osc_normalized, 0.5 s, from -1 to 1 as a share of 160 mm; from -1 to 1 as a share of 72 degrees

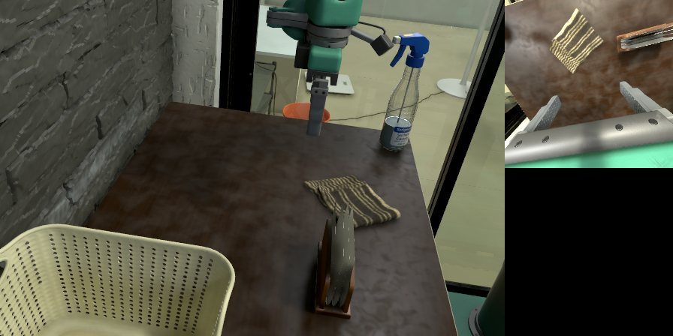R 608 205 918, 0 0 -100, 0 100 0, 110. Camera 632 953 1284, 8 -83 -55, -99 -15 8

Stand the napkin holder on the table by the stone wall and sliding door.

[-0.158, 0.136, -0.104, 0.116, -0.118, 0.333, -1.00]
